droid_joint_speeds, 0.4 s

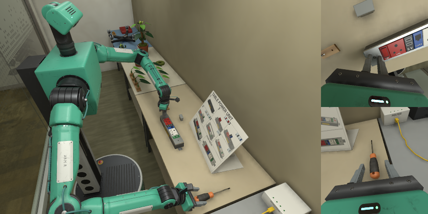R joints -8 58 -13 93 -126 17 1, 580 -516 59, 82 13 -56, 17 -99 1, 60. L joints 69 30 -99 98 69 -74 -132, 520 97 61, -2 1 -100, -42 -91 0, 17. Torso joints 736. Base. Camera 362 -911 942, 10 78 -62, 99 -16 -4

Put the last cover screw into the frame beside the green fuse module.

[0.00, 0.00, 0.00, 0.00, 0.00, 0.00, 0.00, 0.45, 0.02, 0.14, 0.12, 0.09, 0.03, -0.08, 0.51, 0.85, 0.000, 0.000, 0.000, 0.000]
